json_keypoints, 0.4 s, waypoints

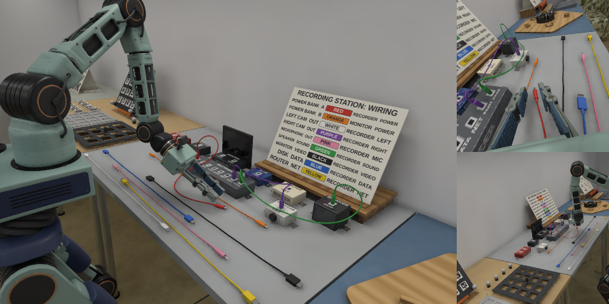R 437 -136 53, 34 -76 -56, -91 -41 0, 31. Base. Camera -103 -822 533, 61 70 -37, 76 -64 3
{"arm": {"points": [395.6, -45.1, 120.0, 459.6, -125.3, 52.8, 413.5, -146.2, 53.0]}, "base": [0.0, 0.0, 0.000]}

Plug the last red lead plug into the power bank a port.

{"arm": {"points": [398.5, -52.7, 88.5, 457.1, -135.3, 21.3, 422.3, -151.2, 21.3]}, "base": [0.0, 0.1, 0.000]}
